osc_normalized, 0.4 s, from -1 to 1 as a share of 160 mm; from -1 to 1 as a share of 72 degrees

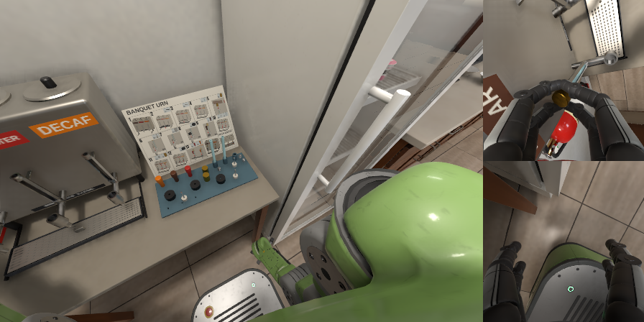R 224 -234 322, -3 -15 -99, -89 -45 9, 126, tips 18 -74 147, 18 74 147, -18 74 147, -18 -74 147. L 582 556 1043, 45 2 -89, -84 34 -42, 0, tips 20 1 142, 18 -7 144, -18 -5 144, -18 5 144. Base. Head -26 50. Camera 103 -30 1404, 58 -28 -77, -43 -90 0

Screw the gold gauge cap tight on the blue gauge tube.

[0.000, 0.000, 0.000, 0.000, 0.000, 0.000, -1.00, 0.000, 0.000, 0.000, 0.000, 0.000, 0.000, 0.000, 0.000, 0.000, 0.000, 0.000, 0.000, -0.004, -0.002, 0.002, 0.299, 0.013, -0.583, 1.00, 0.001, -0.018, -0.005, 0.000, 0.028, -0.011, 0.000, 0.030, -0.012, 0.000, -0.025, -0.012, 0.000, 0.000, 0.000, 0.000, 0.000]
